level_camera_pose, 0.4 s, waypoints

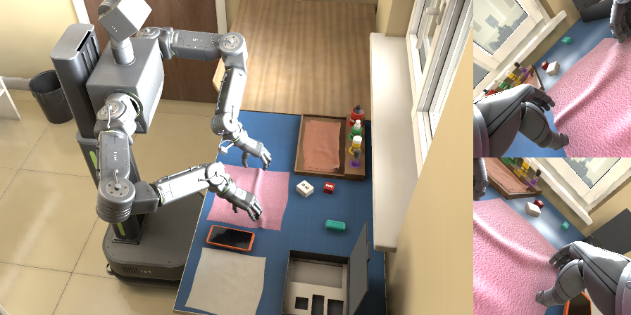R -24 1211 912, 3 100 -1, 98 -3 -20, 52, tips 12 7 105, 18 72 105, 3 71 106, -10 72 102, -22 72 93. L 9 1210 1105, 3 100 0, -98 3 20, 52, tips 13 -7 105, 17 -71 106, 3 -72 105, -10 -72 102, -23 -72 92. Base. Camera 1247, -3 72 69, 100 5 0
R494803478503600499598497480052t500500500i500500500m500500500r500500500l500500500 L502803526503600500402503520052t500500500i500500500m500500500r500500500l500500500 B500500500

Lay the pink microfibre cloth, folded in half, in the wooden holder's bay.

R494809477501600499598498480052m500500499l500503499 L502809526502600500402502520053m500500501l499498499
